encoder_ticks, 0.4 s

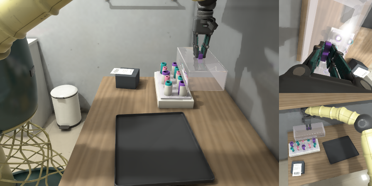R joints 125 9 42 68 140 74 -44, 903 -28 238, 0 0 -100, -98 19 0, 18. Torso joints 555. Base. Camera 488 -894 526, 15 87 -47, 99 -17 0
3473,2153,2531,2819,3638,2885,1550,18,555,0,0,2048

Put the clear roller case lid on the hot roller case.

3505,2124,2548,2891,3651,2855,1619,7,555,0,0,2048
